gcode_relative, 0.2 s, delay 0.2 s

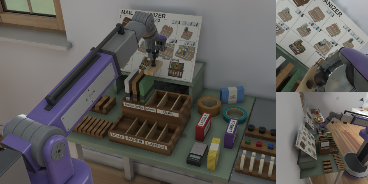R 732 -76 1110, 0 0 -100, 100 -1 0, 20, tips 14 30 121, 24 66 122, 6 64 123, -8 28 65, -16 31 56. Base. Camera -531 -626 1822, 75 38 -54, 41 -91 -7

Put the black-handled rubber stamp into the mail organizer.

G91 G1 X-1.4 Y-1.8 Z-40.3 A0.0 B0.0 C0.0 S5.3
